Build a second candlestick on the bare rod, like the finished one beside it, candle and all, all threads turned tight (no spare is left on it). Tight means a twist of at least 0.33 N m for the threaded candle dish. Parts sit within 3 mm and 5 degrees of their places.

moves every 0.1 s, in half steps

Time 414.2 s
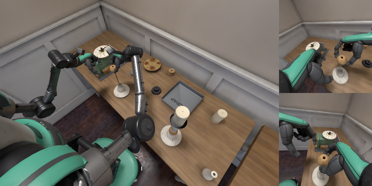C558 R453633381453587485466497594038t516518624i523572625m507571626r489543556l478542551e491615285 L432627377542591499499500400041t515491624i515416626m506456574r490460566l479461559e357644326

R504512500498500513500
R504532500497500515500
R502558499
R500576500
R500584500
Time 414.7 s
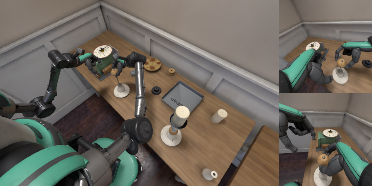C558 R454643381446583484466496594038t516518624i524571625m507571626r489543556l478542551e488619284 L432627377542591499499500400041t515491624i515416626m506456574r490460566l479461559e357644326

R500586500
R500588500
R500578500
R499564498t503531492i497483495m499488496
R499548498t504532491
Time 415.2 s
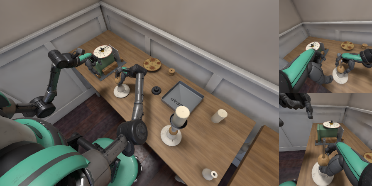C558 R454664381446583484466496594037t515518624i524571625m507570625r489543556l478542551e483624283 L432627377542591499499500400041t515491624i515416626m506456574r490460566l479461559e357644326

R500532500i498482495
R500516500t504531491
R500506500
Rt504524494i498486496m500492497
Rt503522495i497487496
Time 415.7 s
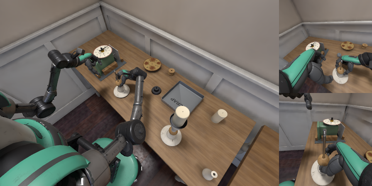C558 R454668381446583484466496594037t515519624i524571625m506570625r489543556l478542551e482624283 L432627377542591499499500400041t515491624i515416626m506456574r490460566l479461559e357644326

hold
Rt501511498i499493499m500496499
Rt500501500i501500500m500500501
Rt500499500i501501500m500501500
Rt500499500i500501500m500501500
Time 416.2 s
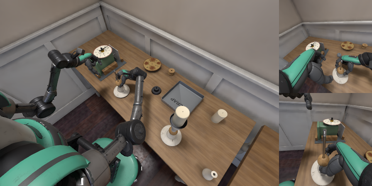C558 R454668381447583484466496594041t515516625i524573625m506571626r489543556l478542551e482624283 L432627377542591499499500400041t515491624i515416626m506456574r490460566l479461559e357644326

Rt500499500i500502500m500502499
Rt500498500i500502500m500503500
Rt500493500i500508501m500510500r500499504l501498502
Rt500495500i500507500l500499502
Rt500498500r500498506l500499504
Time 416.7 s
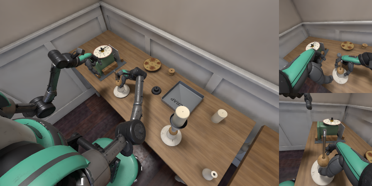C558 R454668381447583484466496594054t515511625i524580626m506580626r490542559l478541552e482624284 L432627377542591499499500400041t515491624i515416626m506456574r490460566l479461559e357644326

Rt500501500r500500504l500499503
Rr500501503l501498505
Rr500500502l501499504
Rr500500502l501499503
hold
Rr500499501
R502498499l500500501
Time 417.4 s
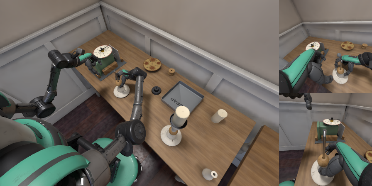C558 R454668381447583484466496594055t515512625i524581625m506582626r490541565l479539559e482624284 L432627377542591499499500400041t515491624i515416626m506456574r490460566l479461559e357644326

R510486501r500499501
R524462507
R537444509
R544436505499502503500e528470505
R543452483493514508500
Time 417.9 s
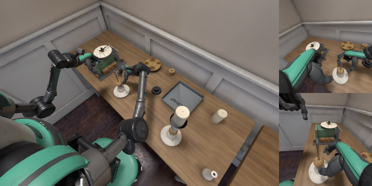C558 R460659382446583485467496594055t515512625i524581625m506582626r490540566l478539560e486620285 L432627377542591499499500400041t515491624i515416626m506456574r490460566l479461559e357644326

R533484445486530517500
R525516413481542524500
R519528402481550527500
R516534404480552525500
R515540407479552523500
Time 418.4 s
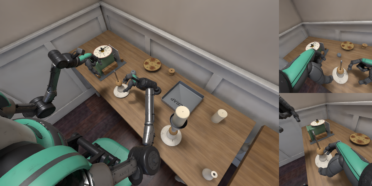C558 R466660364429570497502507600055t515512625i524581625m506582626r490540566l478539560e495632257 L432627377542591499499500400041t515491624i515416626m506456574r490460566l479461559e356644326

R519542410479552523500
R523544409479554521500
R528546407480554518500
R531548403481554515500
R536550400481556515500
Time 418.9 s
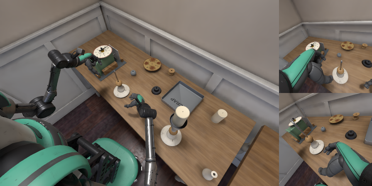C558 R473671341423559522545527585055t515512625i524581625m506582626r490540566l478539560e496633224 L432627377542591499499500400041t515491624i515416626m506456574r490460566l479461559e357644326

R539550398482556512500
R542548394481556511500
R546546392482556508500
R551542389482554505500
R555538389483552503500
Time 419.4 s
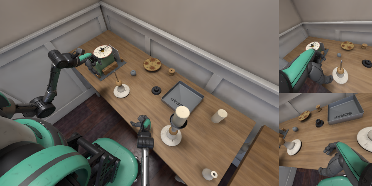C558 R484682315436559549576542550055t515512625i524581625m506582626r490540566l478539560e487625196 L432627377542591499499500400041t515491624i515416626m506456574r490460566l479461559e356644326

R558532390484550500500
R561526391485550497500
R562520390485548494500
R565514391484548493500
R569508393486546492500
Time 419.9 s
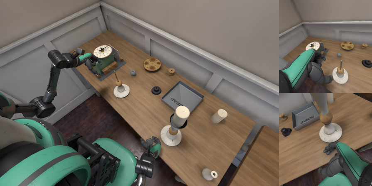C558 R500688288462567564590543509055t515512625i524581625m506582625r490540566l478539560e466620179 L432627377542591499499500400041t515491624i515416626m506456574r490460566l479461559e356644326

R570500395488544491500
R572494398489542488500e429488482
R575486401488540486500e437492489
R579478408490538485500e441504501
R581470411489536483500e437520514
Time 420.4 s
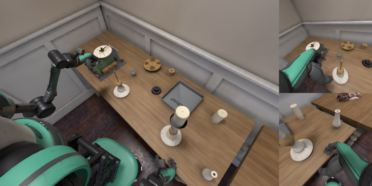C558 R520685263493575565591532473055t515512625i524581625m506582625r490540566l478539560e449617174 L432627377542591499499500400041t515491624i515416626m506456574r490460566l479461559e357644326

R582464418490534483500
R584458424489534481500
R588452433491532480500
R591446441491528480500e509522516
R589444451493524479500e523520512
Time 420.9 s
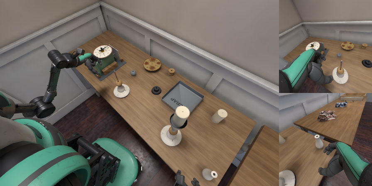C558 R543673244523579557584514447055t515512625i524581625m506582625r490540566l478539560e443622178 L432627377542591499499500400041t515491624i515416626m506456574r490460566l479461559e356644326

R583444461493522479500e529522516
R570454470495518482500
R552462483495512487500
R531478490498506492500
R513490495
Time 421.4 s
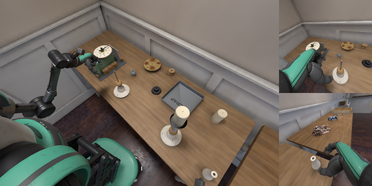C558 R560662237541577550577501436055t515512625i524581625m506582625r490540566l478539560e449626181 L432627377542591499499500400041t515491624i515416626m506456574r490460566l479461559e357644326

R503498498499502498500
hold
hold
hold
hold
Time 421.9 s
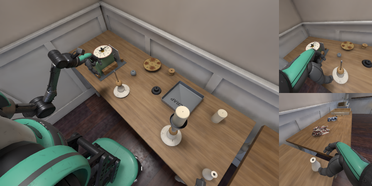C558 R560662237542576549577500436055t515512625i524581625m506582625r490540566l478539560e449627182 L432627377542591499499500400041t515491624i515416626m506456574r490460566l479461559e357644326

R514516517t500503500i500497501m500497500
R528534535t500505500i500495501m500495500
R537544546i500495500m500495500e547528531
R537544546t500505500i500496500m500495500
R529536536t500503500m500498500
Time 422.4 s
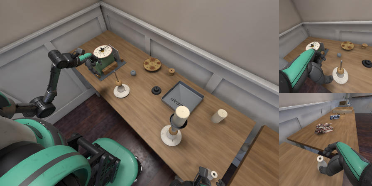C558 R567669245542576549577500436044t515517625i524576626m506576625r490540566l478539560e457632188 L432627377542591499499500400041t515491624i515416626m506456574r490460566l479461559e357644326

R520528523t501509499i499494499m500495499r500500498l501501498
R508516510t500501500i499498500m500498500r501500500l501500500
R502504503i500501500m500501500r500500501
Rm500502500l500500501
Rm500501500
Rt500503500i500497500m500497500
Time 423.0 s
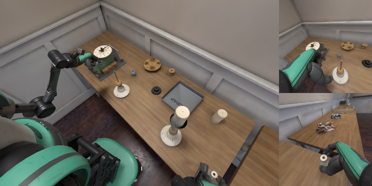C558 R570673248542576549577500436040t515519625i524574625m506575625r490540566l479539560e460634191 L432627377542591499499500400041t515491624i515416626m506456574r490460566l479461559e357644326

Rt500506500i500495500m500495500
R501498497i500495500m500495500
R501496497t500505500i500495500m500495500
Rt500505500i500495500m500495500
Rt500505500i500494500m500495500
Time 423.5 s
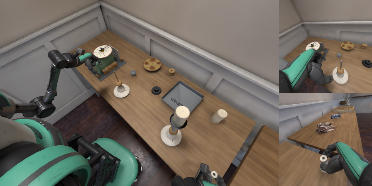C558 R570673248542576549577500436025t515527625i524567626m506567625r490540566l479539560e460634191 L432627377542591499499500400041t515491624i515416626m506456574r490460566l479461559e357644326

Rt500505500i500494500m500495500
Rt499500500i500494500m500495500
Rt500506498i499497499m500498499
Rt501518494i498493497m500494497r500500497l500500498
Rt503528490i498489496m499490495l501500497
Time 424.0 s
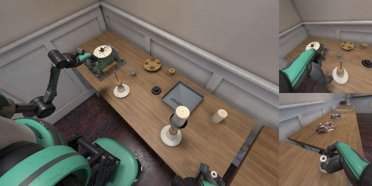C558 R570673248542576549577500436019t515529624i523563626m506563625r490540565l479539559e460634191 L432627377542591499499500400041t515491624i515416626m506456574r490460566l479461559e357644326

Rt503528489i498487495m499488494r500500497
Ri498486495m499487494r500500497l501501497
hold
Rr500500497l500500498
Rr500501497l500500498
hold
Rr500501497l500501498
Lt500502500i501496500m500500504
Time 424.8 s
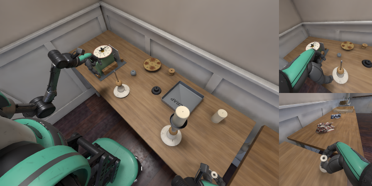C558 R570673248542576549577500436017t515531624i523563625m505563625r490541558l479540553e460634191 L432627377542591499499500400041t515491624i515416626m506456574r490460566l479461559e357644326

Lt500508501i503489501m499498521
Rr500501499l500501498 Lt500515500i505483500m498477542
Lt500517498i506484498m500445543
Lt500512498i506491498m501448527
Lm502465508
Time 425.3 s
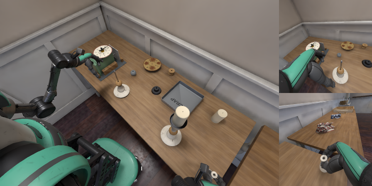C558 R570673248542576549577500436017t515531624i523563625m505563625r490542556l478542551e460634191 L432627377542591499499500400092t515510624i522396625m505410625r490460566l479461559e357644326

Lm501484500
hold
R500496500 Lt500498501i500505501m500502499
R500474500 Lt500492501i500508501m500510500
R497448502499500498500e506486485 Lt500489501m500511500
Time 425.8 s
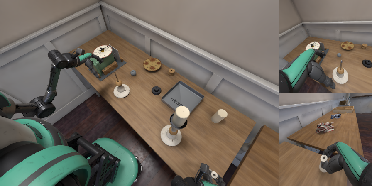C558 R570671248542576549577500436017t515531624i523563625m505563625r490542556l478542551e460634190 L432627377542591499499500400095t515510624i524400625m506400625r490460566l479461559e357644326

R481428503493504492500e495490487 Lt500494501i500505500m500505500
R461418508484508484500e479500496 Li500504500m500503500
R438412516475512475500e469510506
R425408526469516469500e472514511 Lt500500499i500502500
R418408534464518465500e486516517 Lt500498499
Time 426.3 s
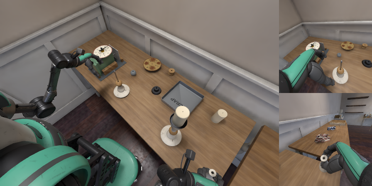C558 R559651250557575533570477432017t515531624i523563625m505563625r490542556l478542551e456634190 L432627377542591499499500400082t515503625i524406625m506407625r490460566l479461559e357644326

R416410542462520464500e509518525 Lt500497500
R414416552459520463500e533522534 Li500502500m500502500
R416424558455520463500e544528551 Lt500494501i500504500m500504500r500500498l500500499
R414434568452520463500e520548581 Lt500499500i500501500m500501500r499500500l500501500
R414440575448520465500e479560606 Li500498500m500498500r500500501
